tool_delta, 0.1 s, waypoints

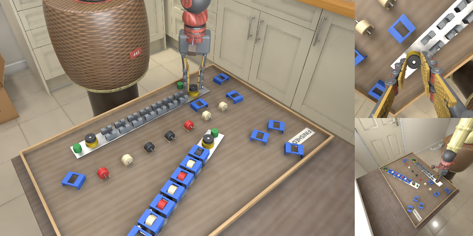R 42 543 767, 0 100 0, -100 0 8, 28. Base. Camera 599, -1 67 74, 100 2 0

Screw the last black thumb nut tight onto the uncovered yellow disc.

R500499500500499530490 B501500500
